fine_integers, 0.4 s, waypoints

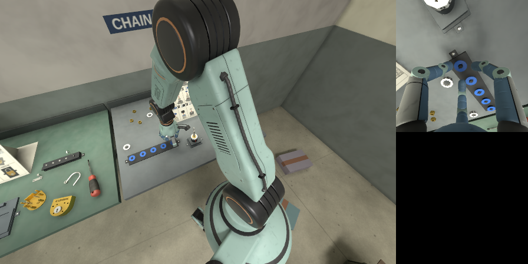R 397 -23 51, -1 0 -100, -15 99 0, 41, tips 0 -28 147, 24 15 147, -24 14 146. Base. Camera 24 159 672, 41 -41 -82, -71 -71 0
39708,-2266,5075,2346,-31244,51,4085,0,-2846,14668,2441,1463,14681,-2440,1447,14634,0,0,0

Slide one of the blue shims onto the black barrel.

39940,-2159,4243,2262,-31304,-5,4103,0,-2780,14659,2369,1448,14669,-2364,1429,14621,0,0,0
